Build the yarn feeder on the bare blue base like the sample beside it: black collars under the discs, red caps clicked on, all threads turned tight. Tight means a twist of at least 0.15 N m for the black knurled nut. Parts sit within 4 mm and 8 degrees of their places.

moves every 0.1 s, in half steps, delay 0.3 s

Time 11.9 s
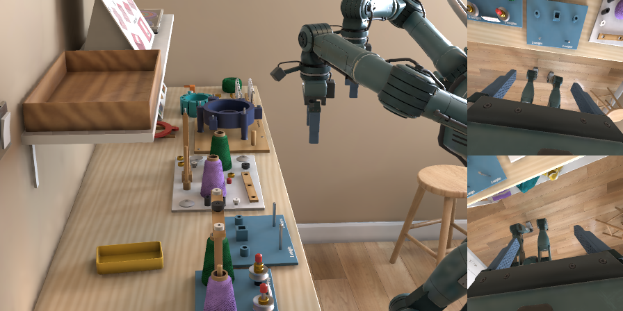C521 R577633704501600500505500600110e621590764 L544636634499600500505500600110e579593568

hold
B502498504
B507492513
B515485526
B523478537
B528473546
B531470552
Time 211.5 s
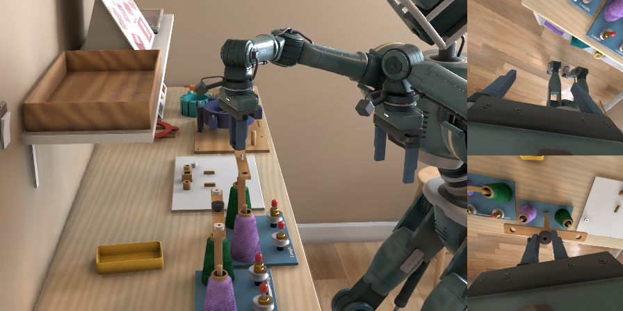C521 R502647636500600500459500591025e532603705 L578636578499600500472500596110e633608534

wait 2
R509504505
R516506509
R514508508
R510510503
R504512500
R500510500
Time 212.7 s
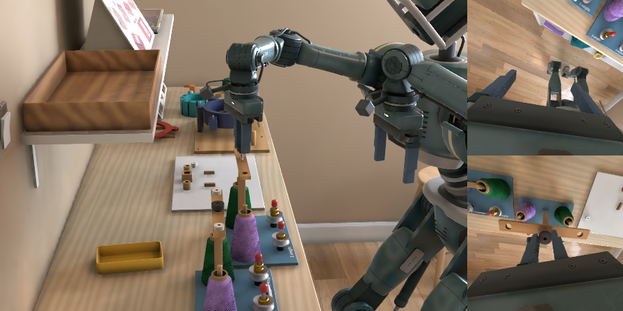C521 R505650638500600500459500591025e531604708 L578636578499600500472500596110e633608534

R500508500
R500506500
hold
hold
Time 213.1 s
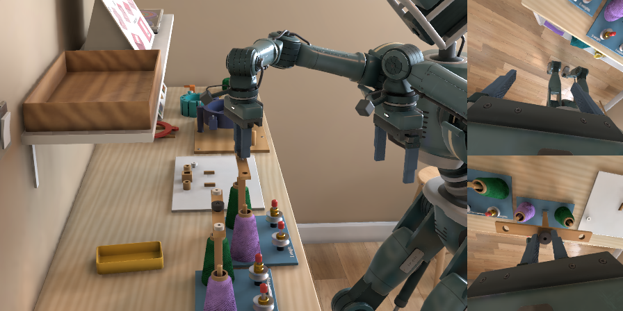C521 R505653638500600500459500591025e531606708 L578636578499600500472500596110e633608534

R498502499500544500490
R498502499498588499500
R500502500498604499500e504486502
R500502500500606500500
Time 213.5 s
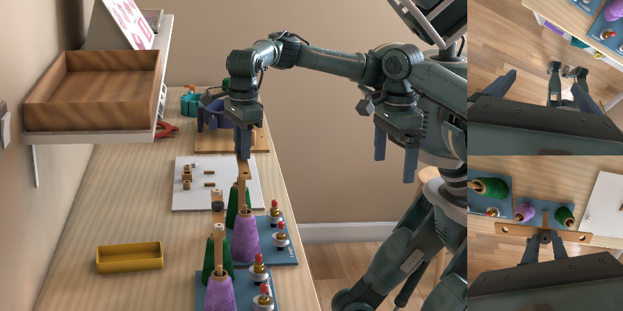C521 R505653638500600500462500592025e530606708 L578636578499600500472500596110e633608534

R501502498500606500500
R501502498500606500500
R500502500500606500500
R498502499500606500500
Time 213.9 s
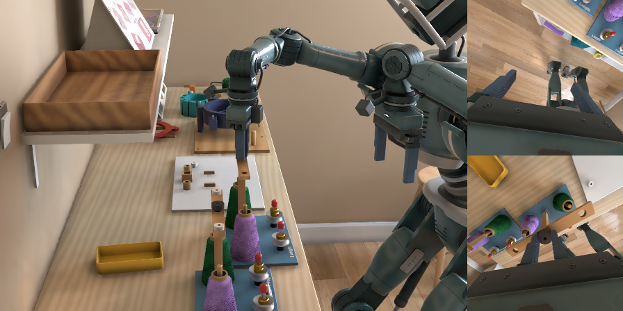C521 R505654638500600500536500593024e531604708 L578636578499600500472500596110e633608534

R498502499498606499500
R500502500498604499500e505484498
R499502502500606500500
R500500500500606500500
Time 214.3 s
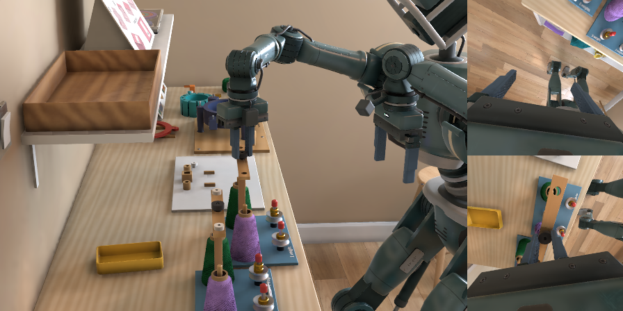C521 R505654637500600500591500541024e532602708 L578636578499600500472500596110e633608534

R498500499500606500500
R498500499500606500500
R500500500500606500500
R500500500500604500500
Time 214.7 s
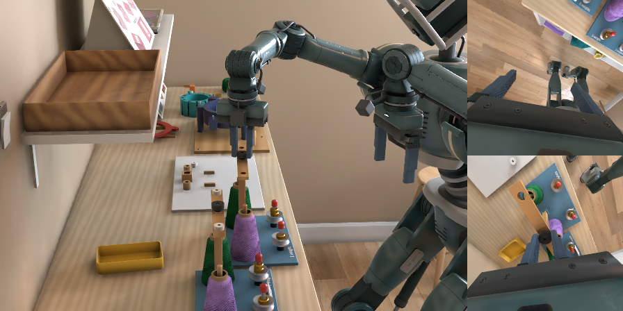C521 R505654638500600500593500464024e533599708 L578636578499600500472500596110e633609534

R500500500500604500500
R500500500500606500500
R500500500500606500500e510478494
R500500500500604500500
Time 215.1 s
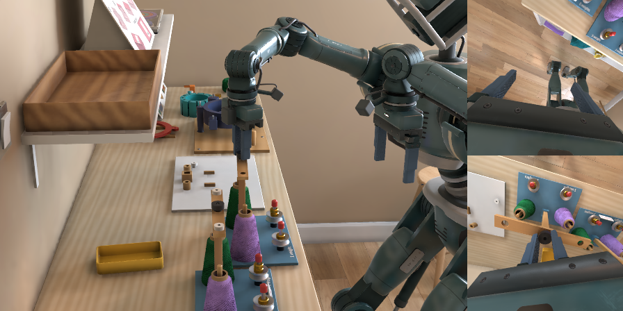C521 R504654638500600500542500409024e534597707 L578636578499600500472500596110e633609534

R500500500500604500500
R502500501500606500500
R502500501500606500500
R500500500500606500500
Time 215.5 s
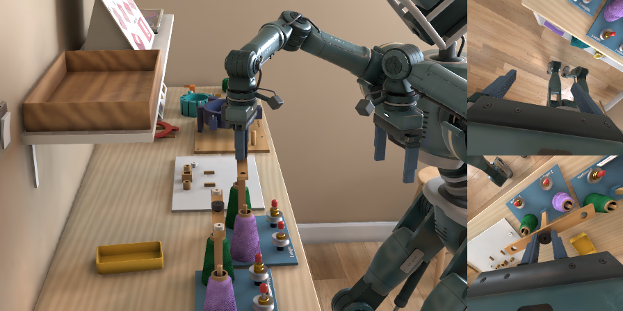C521 R504654638500600500466500406024e536593706 L578636578499600500472500596110e633608534

R500500500500606500500
R500500500500606500500
R502500501500606500500
R502500501500598500500e516476491
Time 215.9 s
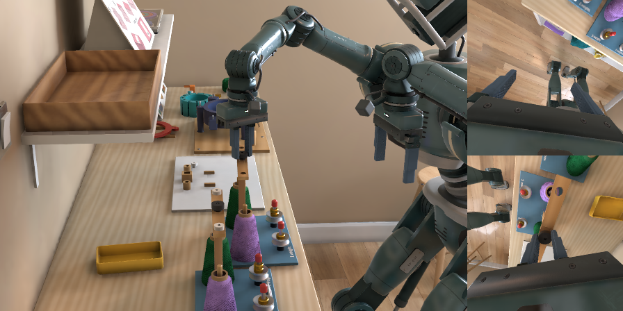C521 R505654638500600500409500458024e538590705 L578636578499600500472500596110e633608534

R501500498500562500500
hold
hold
hold
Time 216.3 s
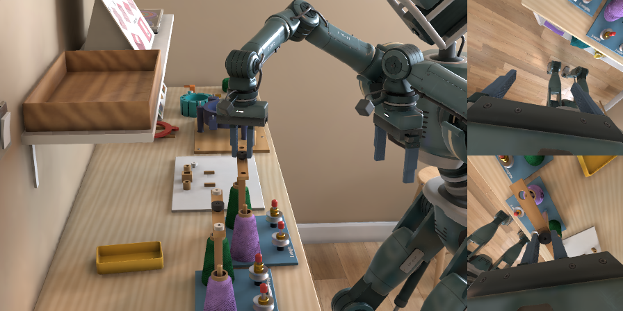C521 R505654638500600500404500528024e540586703 L578636578499600500472500596110e633608534

R500500500500456500510
R500500500500412500509
R499500502500394500500
R499500502500394500500
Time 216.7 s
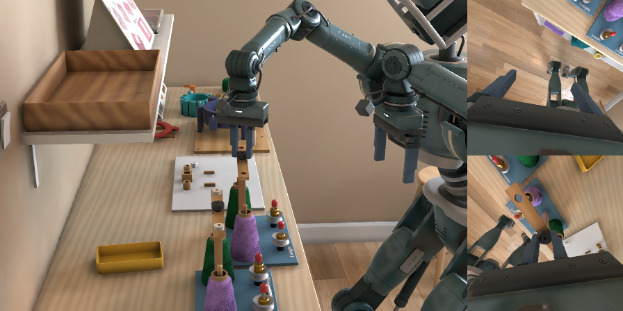C521 R505654638500600500404500529024e541585702 L578636578499600500472500596110e633608534

R500500500500392500500
R500500500500392500500
R500500500500392500500
R500500500500392500500
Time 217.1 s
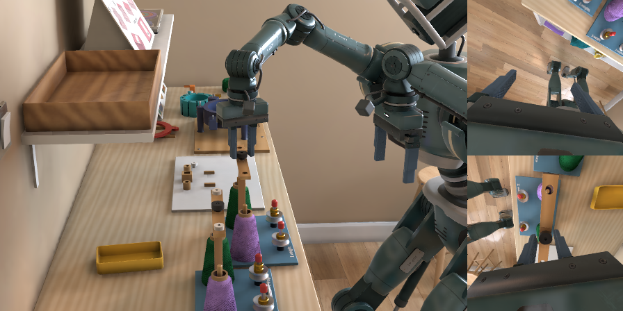C521 R505654638500600500411500454033e538589705 L578636578499600500472500596110e633608534

R500500500500392500500
R499500502500392500500
R500500500500392500500e496510503
R500502500500392500500
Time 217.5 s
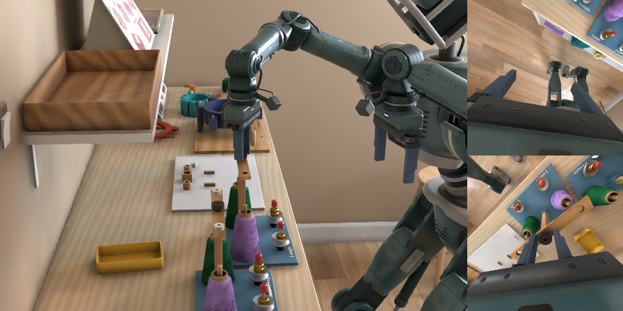C521 R505654638500600500472500404033e536593706 L578636578499600500472500596110e633608534

R500500500499392502500
R500500500500392500500
R500500500502392501500
R500500500502392501500
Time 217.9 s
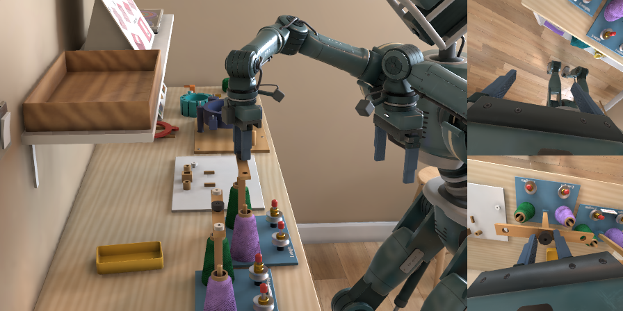C521 R505654638500600500549500413033e534596707 L578636578499600500472500596110e633609534

R500500500500392500500
R500500500500392500500
R500500500500392500500
R500502500500392500500e497506501
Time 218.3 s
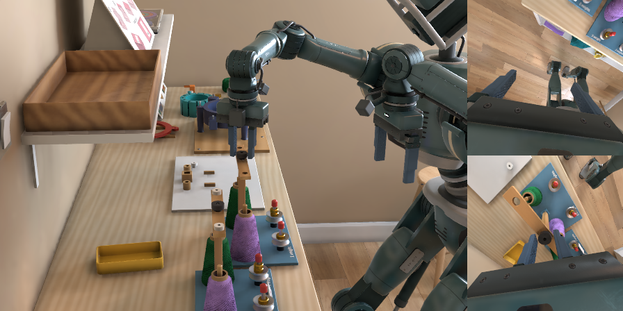C521 R505654638500600500597500474033e533599708 L578636578499600500472500596110e633608534

R500500500500392500500
R500500500500392500500
R500500500502392501500
R500500500502392501500
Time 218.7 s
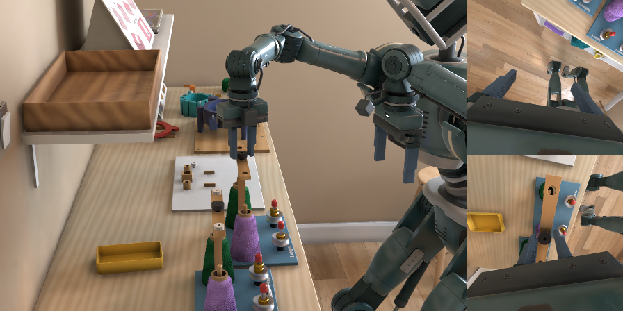C521 R505654638500600500586500551033e532602708 L578636578499600500472500596110e633608534

R500500500500392500500
R500500500501392498500
R500502500500392500500
R500500500500392500500
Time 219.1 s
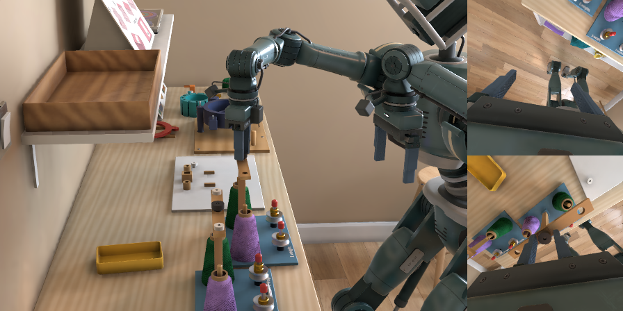C521 R505654638500600500523500597033e531604709 L578636578499600500472500596110e633608534

R500500500502392501500
R500500500502398501500
R501500498500436500500
hold
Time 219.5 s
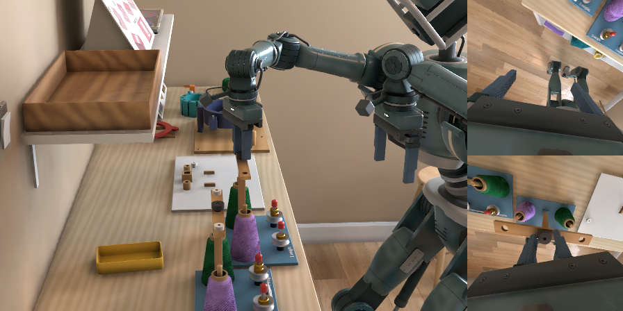C521 R505654638500600500447500585033e530607709 L578636578499600500472500596110e633608534

hold
hold
R500500500500544500467e503488499
R500500500500588500500
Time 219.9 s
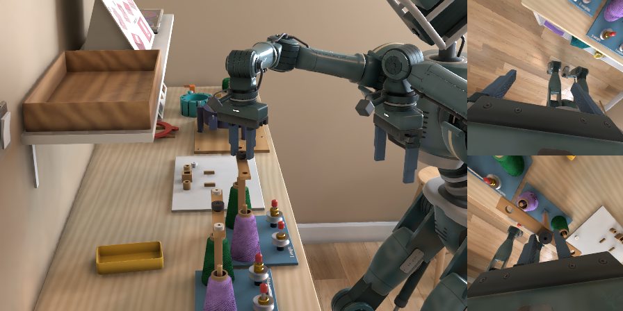C521 R505654638500600500419500558033e530608708 L578636578499600500472500596110e633608534

R500500500500606500500
R500500500500608500500
R500500500500608500500
R500500500498608499500
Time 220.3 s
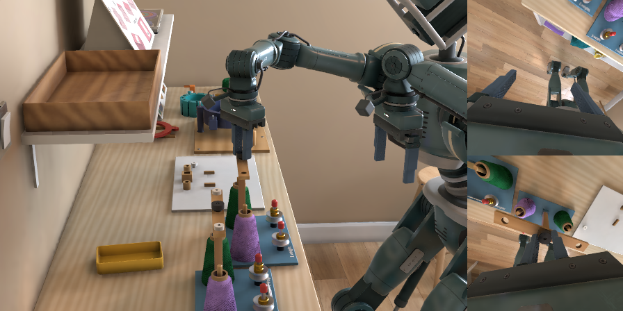C521 R505654638500600500441500580026e530606708 L578636578499600500472500596110e633608534

R500500500498610499500
R500500500500608500500
R500500500500608500500e505482498
R500500500500608500500
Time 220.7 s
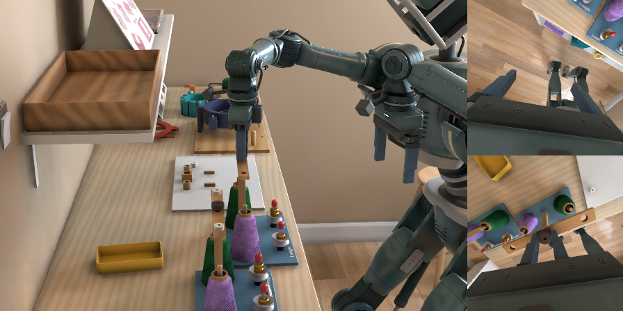C521 R505654638500600500516500599025e531605708 L578636578499600500472500596110e633608534

R500500500500608500500
R500500500500610500500
R500500500499610502500
R500498500499608502500
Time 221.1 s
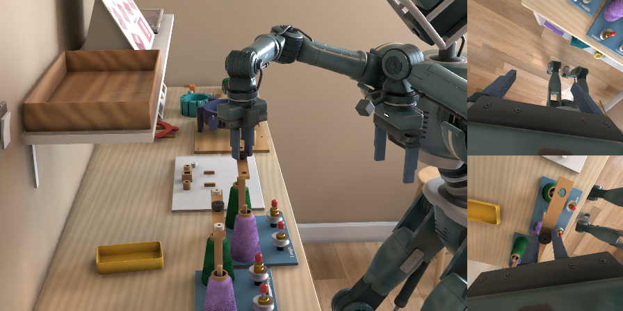C521 R505654638500600500587500549025e532602708 L578636578499600500472500596110e633608534

R500498500500608500500
R498498499500608500500
R500498500500606500500e508480498
R500498500499608502500
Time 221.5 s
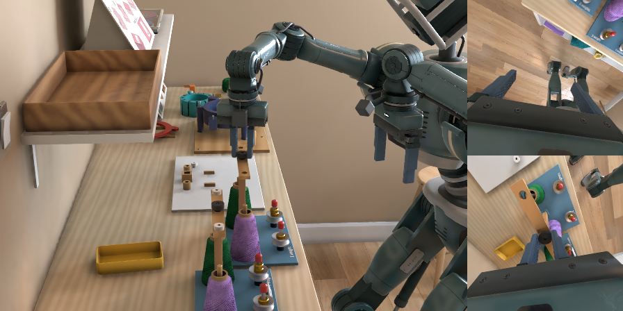C521 R505654638500600500596500471025e532600708 L578636578499600500472500596110e633608534

R500500500499608502500
R500500500500608500500
R500500500500608500500
R500498500500608500500
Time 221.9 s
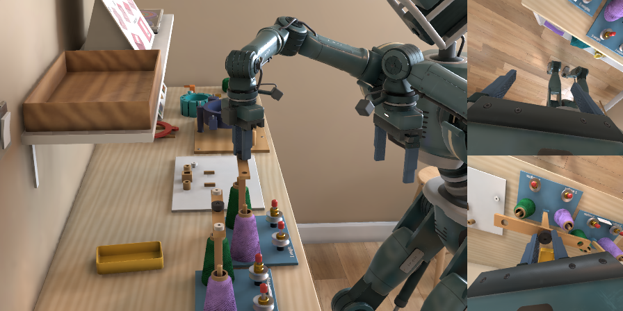C521 R505654638500600500546500411025e534597707 L578636578499600500472500596110e633608534

R500498500500608500500
R500498500500608500500e513478493
R500498500500608500500
R501498498498608499500
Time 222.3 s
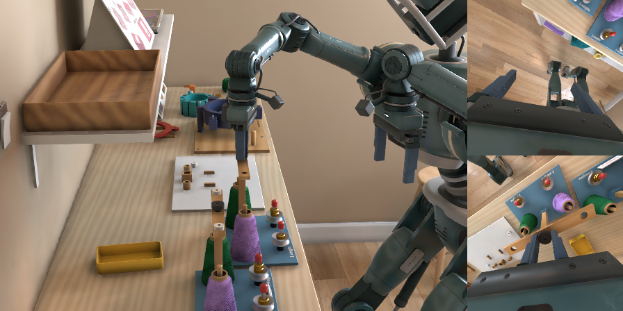C521 R505654638500600500478500402025e535594707 L578636578499600500472500596110e633608534

R501498498498608499500
R502500501500608500500
R500500500500608500500
R500500500500600500500e516480488
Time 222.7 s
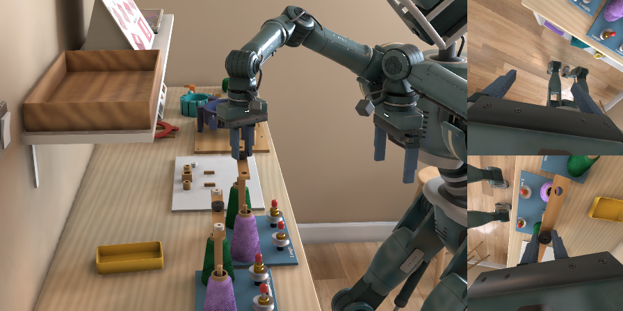C521 R505654638500600500410500456025e537590705 L578636578499600500472500596110e633608534

R500498500500564500500
R500498500500524500500
hold
hold
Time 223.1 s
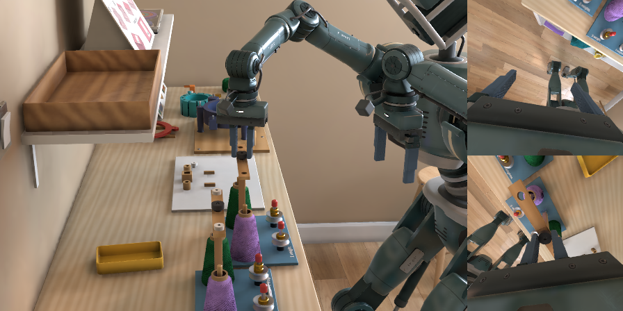C521 R505654638500600500404500528025e540586703 L578636578499600500472500596110e633608534

R500500500500456500510
R500500500500410500508
R500500500500394500500
R502502501500392500500
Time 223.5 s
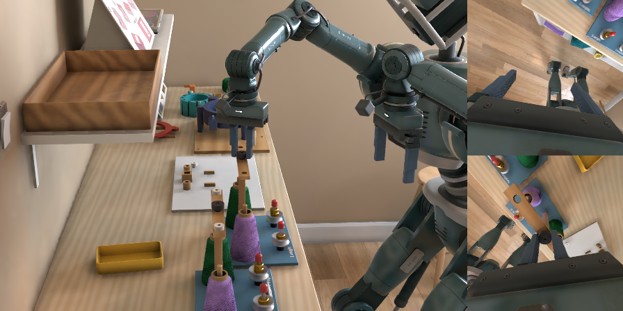C521 R505654638500600500404500529025e541585703 L578636578499600500472500596110e633608534

R502502501500392500500
R500500500502392501500
R500500500502392501500
R500500500500392500500
